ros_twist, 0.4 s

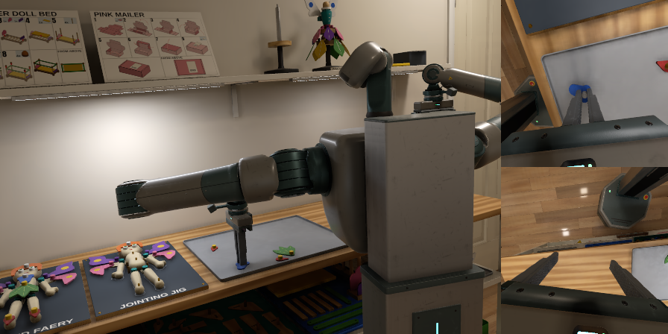R 419 -405 1111, 0 0 -100, 0 100 0, 128. L 384 335 803, 0 0 -100, 98 19 0, 13. Base. Camera -920 519 1356, 97 -18 -18, -19 -98 -8

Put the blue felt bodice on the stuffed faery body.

right_twist: {linear: {x: 0.000, y: 0.000, z: 0.000}, angular: {x: 0.00, y: 0.00, z: 0.00}}
right_gripper: {position: 0.128}
left_twist: {linear: {x: 0.032, y: 0.071, z: 0.142}, angular: {x: 0.00, y: 0.00, z: 0.09}}
left_gripper: {position: 0.013}
cmd_vel: {linear: {x: 0.000, y: 0.000}, angular: {z: 0.000}}
